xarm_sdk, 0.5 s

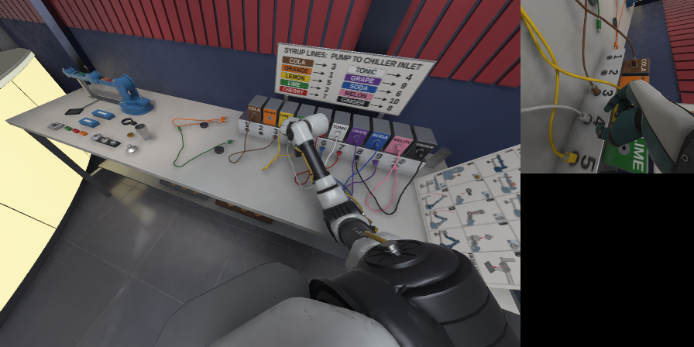R 605 -445 101, 39 -50 -77, 81 59 2, 15, tips 15 26 124, 15 68 125, 6 44 74, -10 41 65, -22 39 59. Base. Head -25 48. Camera 79 -38 600, 58 -28 -76, -42 -91 1
arm.set_servo_cartesian([605.1, -445.4, 101.0, 178.3, 39.4, 125.0])
arm.set_gripper_position(131)
arm.move_thumb(15.4, 26.2, 124.3)
arm.move_index(14.8, 68.4, 125.3)
arm.move_middle(5.9, 43.6, 74.1)
arm.move_ring(-10.0, 40.8, 64.7)
arm.move_little(-21.5, 38.8, 58.9)
base.move(0.0, 0.0, 0.0)
head.move(-25.0, 48.0)

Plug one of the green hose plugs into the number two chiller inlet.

arm.set_servo_cartesian([625.4, -385.8, 174.7, 175.9, 42.9, 116.4])
arm.set_gripper_position(121)
arm.move_thumb(15.8, 25.8, 124.4)
arm.move_index(15.3, 66.6, 125.3)
arm.move_middle(5.6, 44.1, 74.5)
arm.move_ring(-10.0, 39.8, 65.7)
arm.move_little(-20.8, 39.1, 58.4)
